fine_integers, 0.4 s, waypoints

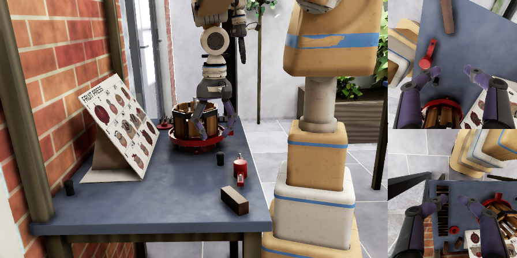R 312 -241 276, -12 5 -99, -29 95 8, 17, tips 0 -17 146, 0 17 146. L 260 367 162, 3 2 -100, 77 64 3, 42, tips 0 29 146, 0 -29 146. Base. Camera 25 1108 441, 35 -88 -32, -94 -35 -5
31225,-24110,27648,4572,-29970,-953,1668,0,-1662,14586,0,1667,14643,26006,36724,16201,13224,28292,424,4178,0,2937,14606,0,-2901,14648,0,0,0

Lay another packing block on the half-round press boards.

31256,-24085,27640,4574,-29969,-941,1662,0,-1642,14575,0,1678,14638,17607,45975,8194,12131,28997,-51,4197,0,2902,14602,0,-2846,14641,-4,-9,-3
